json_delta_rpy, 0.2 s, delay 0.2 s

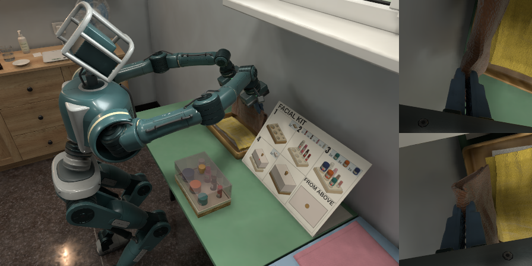R 665 -179 184, 44 1 -90, -90 0 -44, 4. L 664 6 182, 44 1 -90, -90 1 -44, 4. Base. Camera -47 -1001 823, 37 72 -59, 89 -45 1

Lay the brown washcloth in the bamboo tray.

{"right": {"position": {"x": 11.7, "y": -1.8, "z": -7.6}, "rotation": {"roll": -0.2, "pitch": -1.1, "yaw": 0.0}, "grip": 0.01}, "left": {"position": {"x": 11.1, "y": -1.6, "z": -9.0}, "rotation": {"roll": -0.3, "pitch": -1.2, "yaw": 0.0}, "grip": 0.01}}
